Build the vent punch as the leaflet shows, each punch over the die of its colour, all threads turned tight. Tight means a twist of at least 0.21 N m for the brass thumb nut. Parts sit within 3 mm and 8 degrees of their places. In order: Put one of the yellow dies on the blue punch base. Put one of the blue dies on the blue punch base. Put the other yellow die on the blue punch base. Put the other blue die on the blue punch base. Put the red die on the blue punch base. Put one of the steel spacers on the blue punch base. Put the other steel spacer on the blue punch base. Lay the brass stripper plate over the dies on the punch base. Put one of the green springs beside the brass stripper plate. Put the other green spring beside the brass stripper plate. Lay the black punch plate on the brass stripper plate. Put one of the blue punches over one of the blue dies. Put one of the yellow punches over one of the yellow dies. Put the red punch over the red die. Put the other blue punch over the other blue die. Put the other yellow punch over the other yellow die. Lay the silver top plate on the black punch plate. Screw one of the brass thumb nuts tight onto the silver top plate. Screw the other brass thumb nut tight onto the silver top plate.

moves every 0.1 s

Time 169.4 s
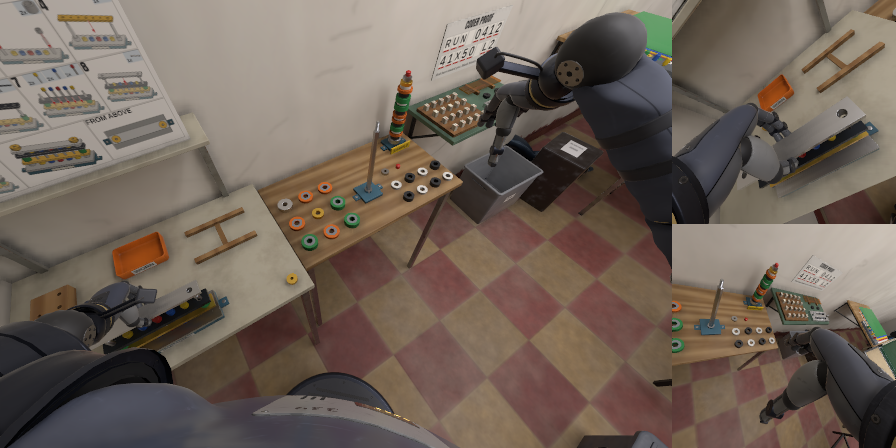C554 R570586359500600500519500598096t515488623i521606624m504606625r487607622l472604602e611577280 L393649297502600499552498414030t515475624i523431625m506431625r490457556l478458551e411609196

L500510500
L500510500
L500510500
L501509500
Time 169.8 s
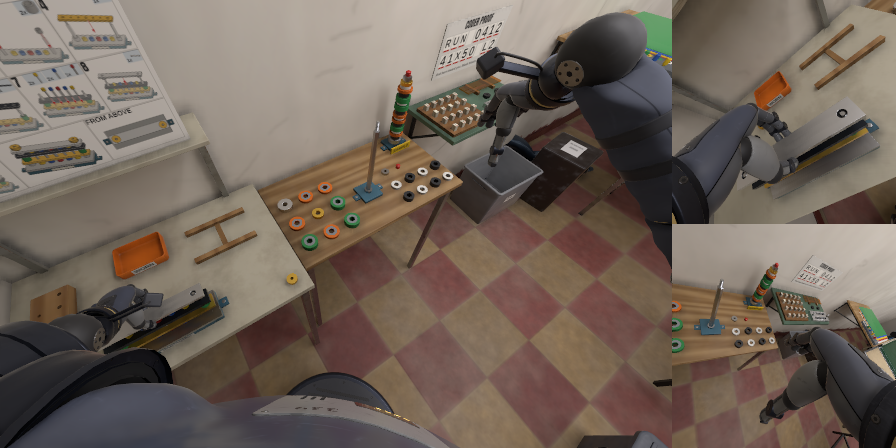C554 R570586359500600500519500598096t515488623i521606624m504606625r487607622l472604602e611577280 L393654297502600499552498414030t515475624i523431625m506431625r490457556l478458551e412610196

L501508500
L500507499
L500505500
L500503500
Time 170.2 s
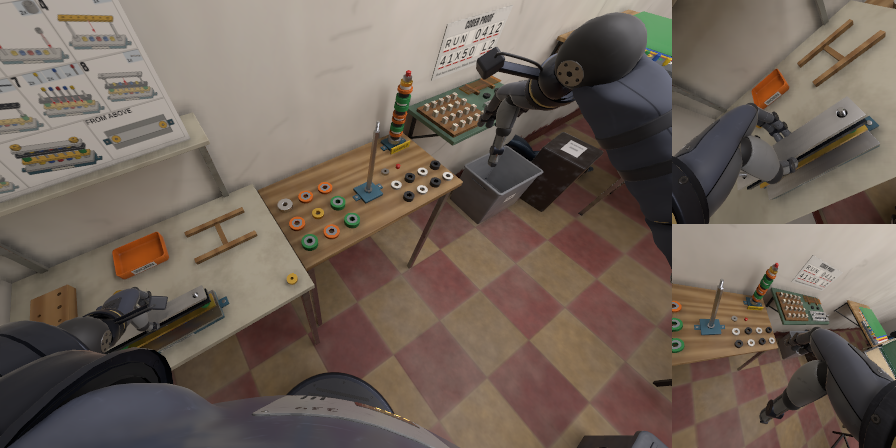C554 R570586359500600500519500598096t515488623i521606624m504606625r487607622l472604602e611577280 L393657297502600499552498414030t515475624i523431625m506431625r490457556l478458551e414611196

hold
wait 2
L500500500t501483496i500508498m500508498
Lt501500500i500501500m500501500
Lt500501500i500499500m500499500
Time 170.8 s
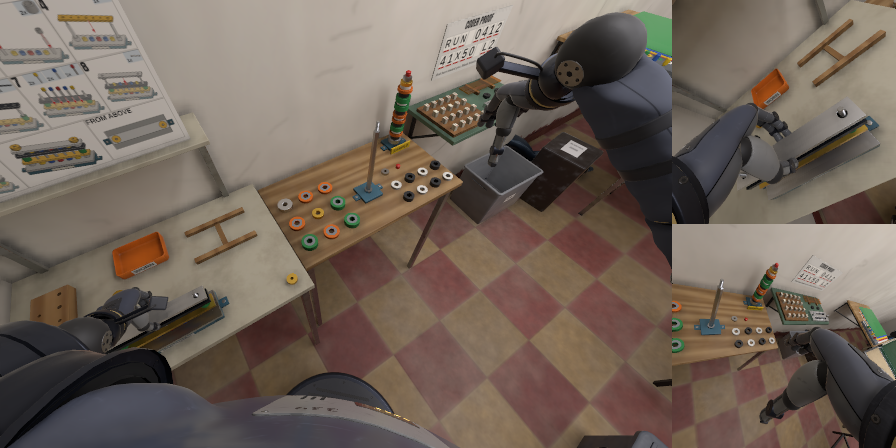C554 R570586359500600500519500598096t515488623i521606624m504606625r487607622l472604602e611577280 L393657297502600499552498414032t515477624i524430625m506430625r490457556l478458551e414611196

Lt500502500i499497500m500497500
Lt500502500i500496500m500496500
Lt500505500i500495500m500495500r500501502l500501501
Lt500504500i500497500m500497500r500500504l501503503
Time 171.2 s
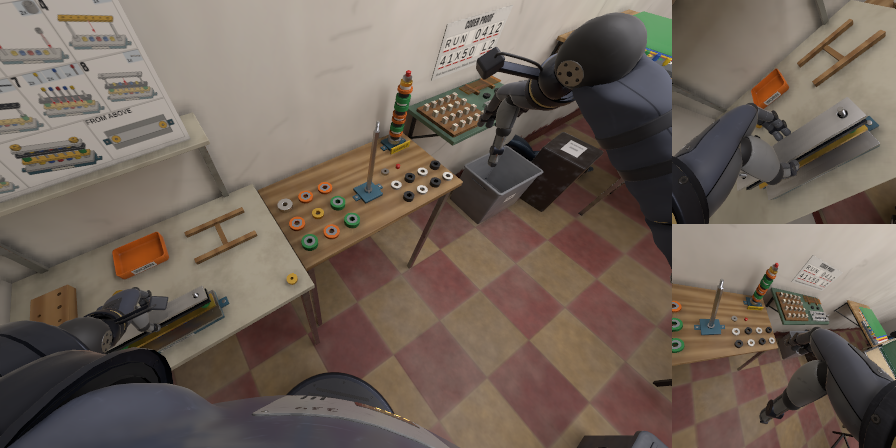C554 R570586359500600500519500598096t515488623i521606624m504606625r487607622l472604602e611577280 L393657297502600499552498414040t515480625i523426626m506426626r490457557l478458551e414611196

Lt500502500i500499500r500501504l500501504
L498495501r500501503l500501503
L495487502r501503504l500499504
L484484507500499500500t500499500i501501500m500501500r500502504l501501504
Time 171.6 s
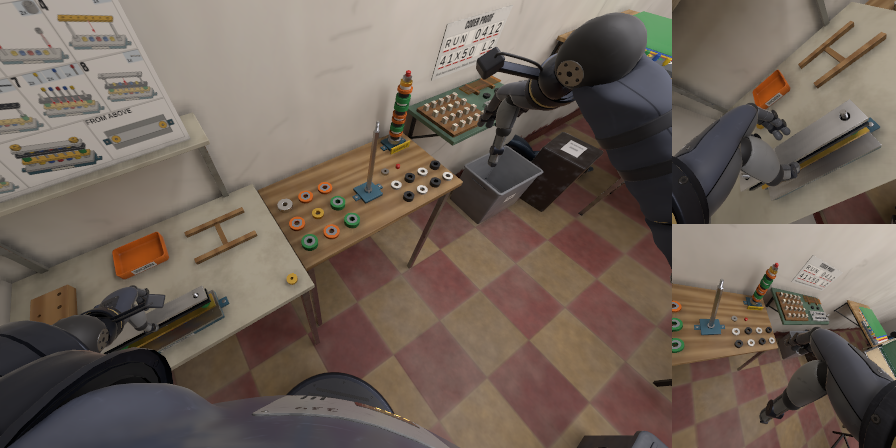C554 R570586359500600500519500598096t515488623i521606624m504606625r487607622l472604602e611577280 L392655297502600499552498414043t515482625i523424626m506424626r490459562l478460556e412610197

L468488513500498500500l501501504
L457497519500493500500r500500502
L453507521500487500500r500500502
L454518521500482501500
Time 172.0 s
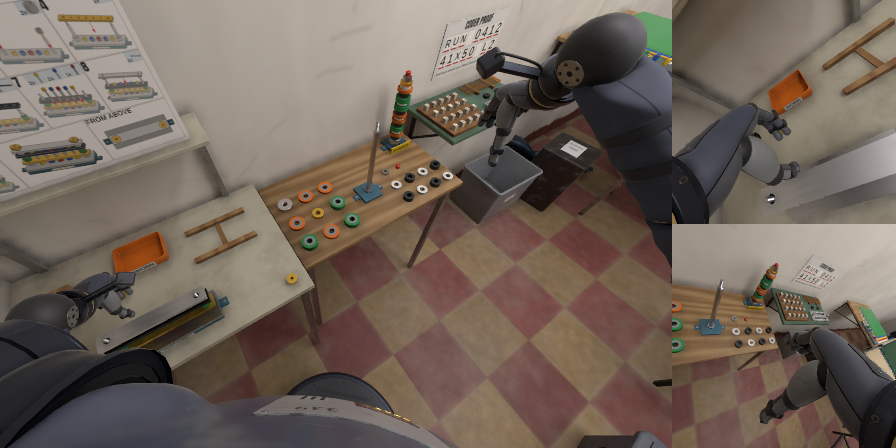C554 R570586359500600500519500598096t515488623i521606624m504606625r487607622l472604602e611577280 L376653305502600499560498420042t515482625i524425626m506425625r490460565l479461559e404613206

L458528520500480502500e499521534
L461533520501480502500
L462535520501481501500
L466532517500483501500
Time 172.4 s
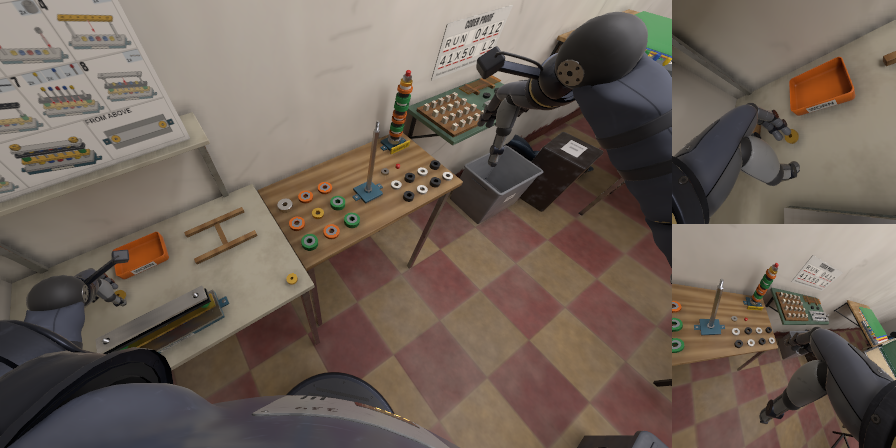C554 R570586359500600500519500598096t515488623i521606624m504606625r487607622l472604602e611577280 L358666313502600500581499441042t515482625i524425626m506425625r490460566l479461560e403622222

L473527514500487502500
L483518509500492502500
L494508504
L500502500500499501500
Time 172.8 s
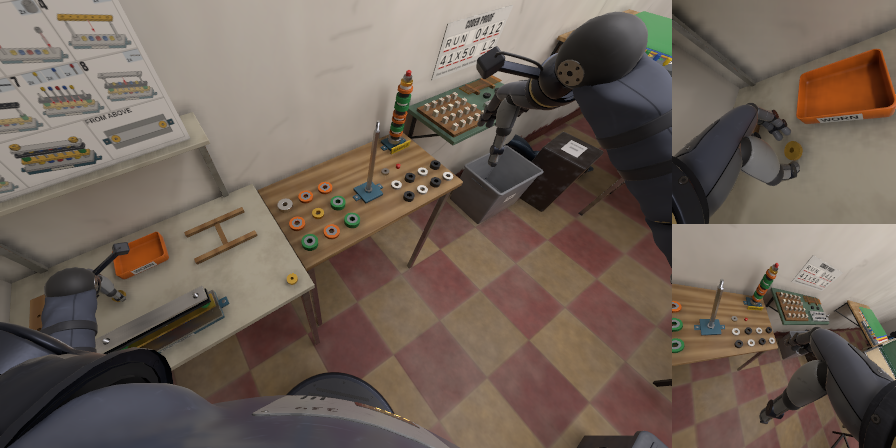C554 R570586359500600500519500598096t515488623i521606624m504606625r487607622l472604602e611577280 L350674318500600500588500452042t515482625i524425626m506425625r490460566l479461560e404625231

hold
hold
L500503500
L500507499
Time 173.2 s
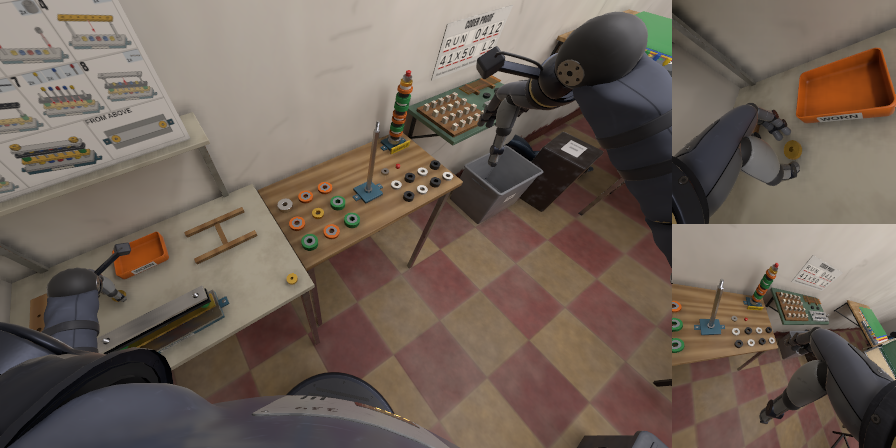C554 R570586359500600500519500598096t515488623i521606624m504606625r487607622l472604602e611577280 L350675317500600500588500453042t515482625i524425626m506425625r490460566l479461560e405625232

L500508499
L500508500t500499500i500501500
L500506500t500495499i499503499m500503499r500499499l500500499
L500505500t500497500i500502500m500502500r500499500l500499500
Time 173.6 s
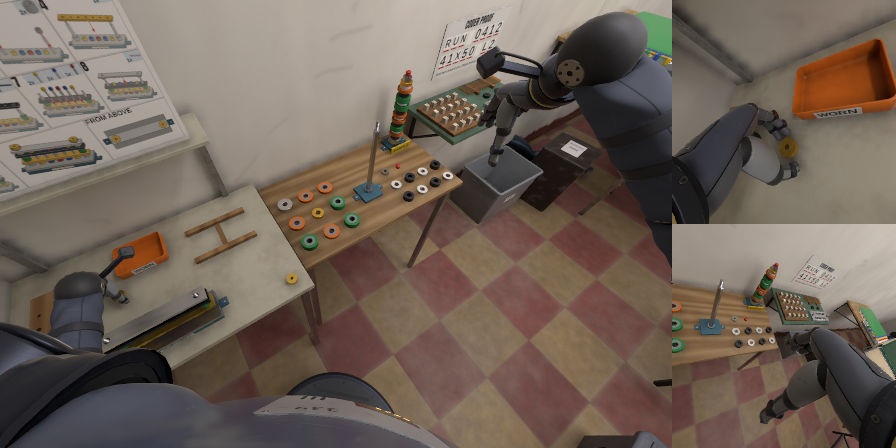C554 R570586359500600500519500598096t515488623i521606624m504606625r487607622l472604602e611577280 L350678317500600500588500453039t515480624i524427625m506426625r490460566l479461559e405626232

Lt500496500i500502500m500502500
Lt500501500i500499500m500499500
Lt500496499i500502499m500503499r500500499l501500499
Lt500497500i500503500m500503500r500501500l501501500
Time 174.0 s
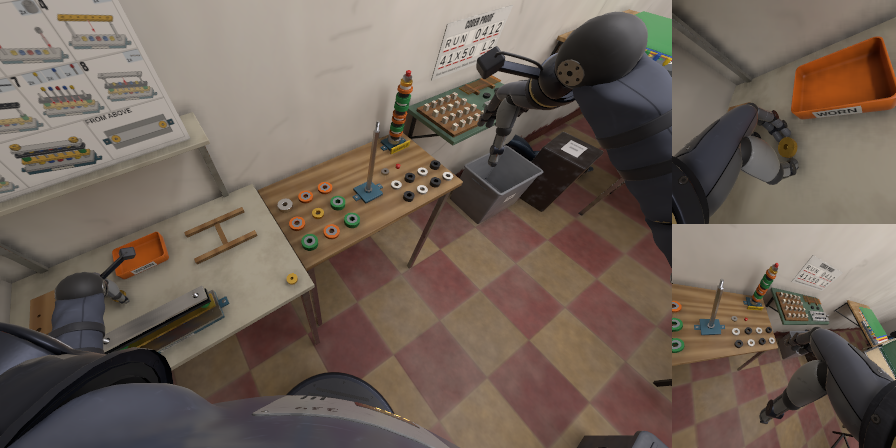C554 R570586359500600500519500598096t515488623i521606624m504606625r487607622l472604602e611577280 L350679317500600500588500453033t515476624i524429625m506429625r490459565l479461559e406626232

Lt500496500i500509500m500509500
Li500503501m500504501
Lt500497500i500504500m500505500
Lt500499500i500501500m500500499
Lt500495499i499503499m500502499r500499499l500499499
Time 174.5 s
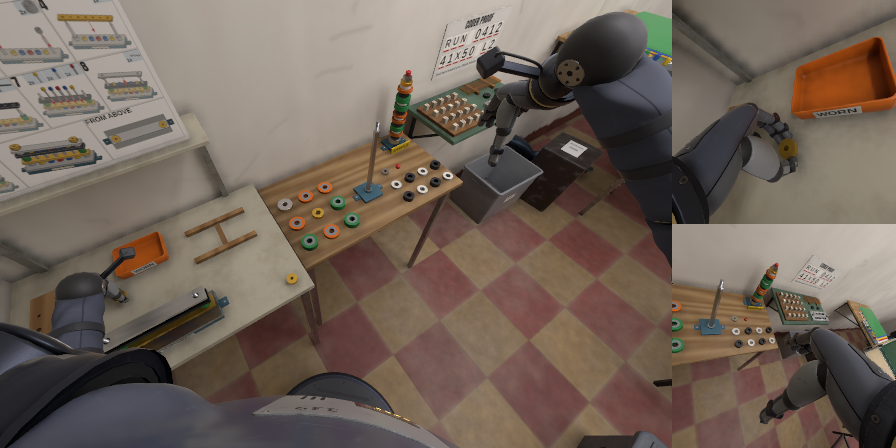C554 R570586359500600500519500598096t515488623i521606624m504606625r487607622l472604602e611577280 L350679317500600500588500453025t515474624i524434626m506434625r490460566l479461560e406626232

Lt500491498i499504499m500504498r500500497l500500497
L501499499t500490498i499505499m500505499
L503493493t500493499i500504499r500500497l501500497
L506485485500499500500r500500497
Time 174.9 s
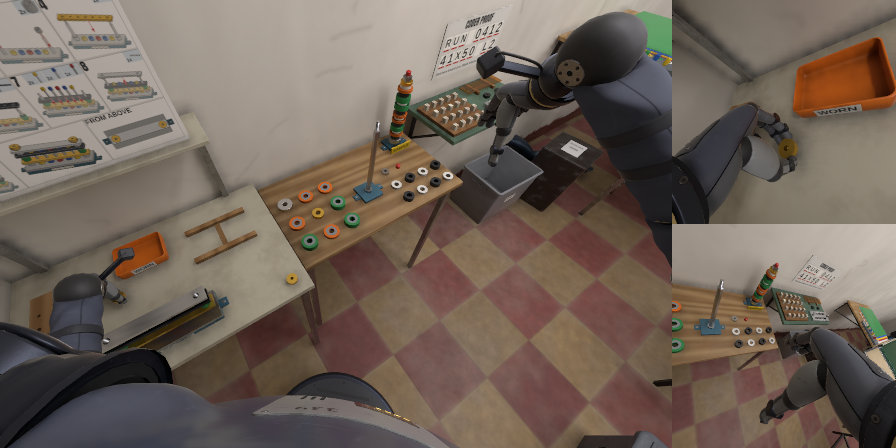C554 R570586359500600500519500598096t515488623i521606624m504606625r487607622l472604602e611577280 L351677315500600500588500453023t515473624i524435625m506435625r490460562l479461556e406626230

L508474476500496500500r500500497l501499498
L510465471500491500500t501492498r500500497l500500498
L511460470500486500500t501491497l500500498e511498482
L511460471500483500500t501490497i499504499m500505498r500499497l500500498e511500487
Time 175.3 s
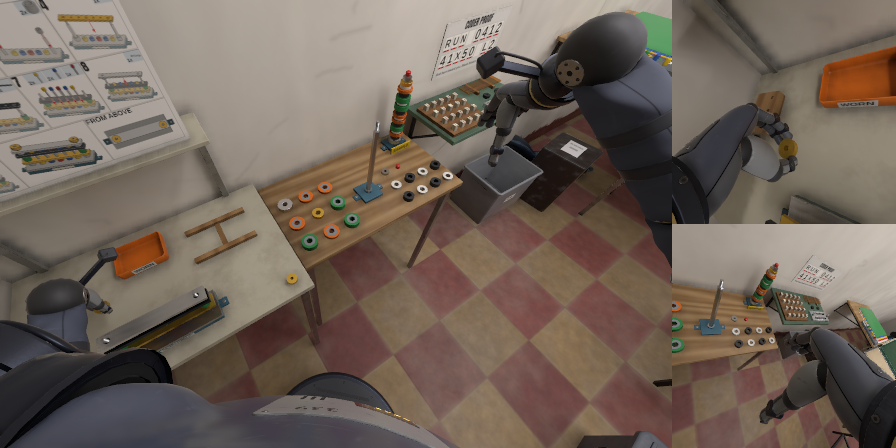C554 R570586359500600500519500598096t515488623i521606624m504606625r487607622l472604602e611577281 L355662303500600501594501467023t516473624i524435625m506435625r490460559l479461553e410625222

L513462470499482499500l500499498e513502491
L517466468499481499500i499505499e509498487
L523475465500481500500r499499499l500499499e501489476
L527485464500482500500l500499499e496483468
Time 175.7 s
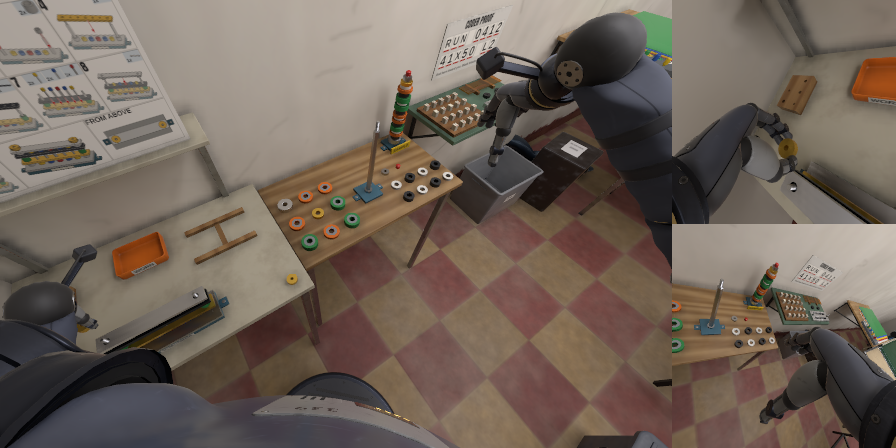C554 R570586359500600500519500598096t515488623i521606624m504606625r487607622l472604602e611577280 L364650289499600501600501494023t516473624i524435625m506435625r490459557l478459552e414623214

L525494469499487499500e497482470
L520500478499493499500t500490498r500499499l500499499e499484476
L511502489e500491486
L504502496e499497495
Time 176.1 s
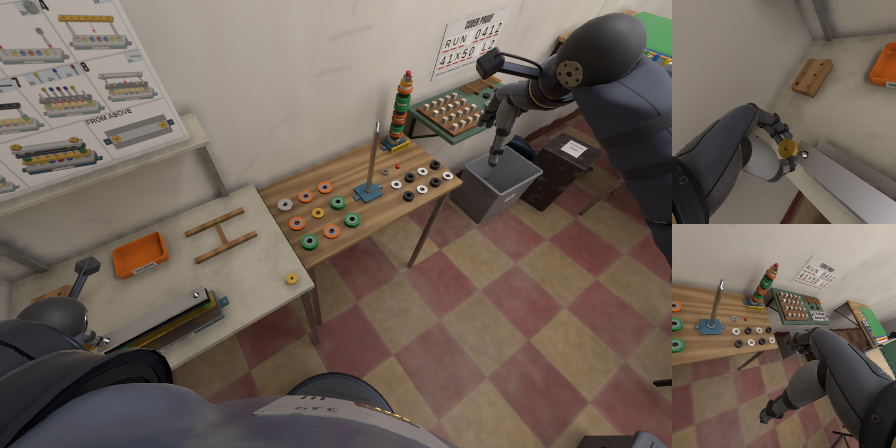C554 R570586359500600500519500598096t515488623i521606624m504606625r487607622l472604602e611577281 L371649281500600500600500503023t515473624i524435625m506435625r490458556l478458551e413617204

hold
L500500500
L500499501
L503499504499500500500
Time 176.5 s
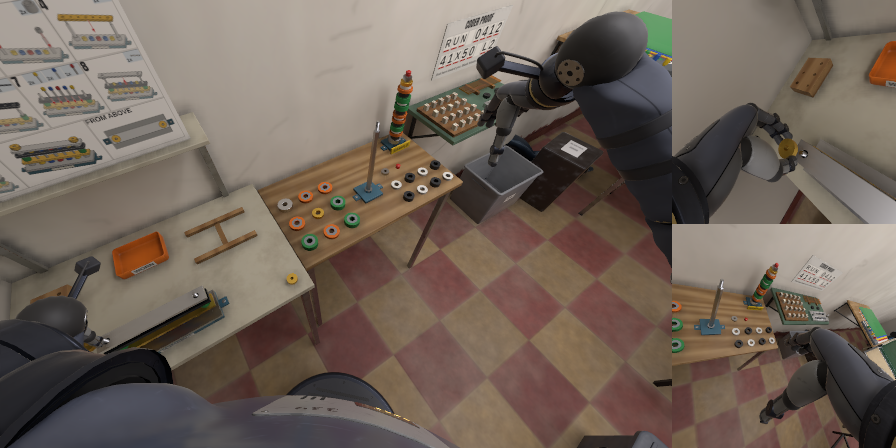C554 R570586359500600500519500598096t515488623i521606624m504606625r487607622l472604602e611577281 L371649281500600500600500503023t515473624i524435625m506435625r490458556l478458551e413617204

L506499507
L506500508
L504502506
L502503503
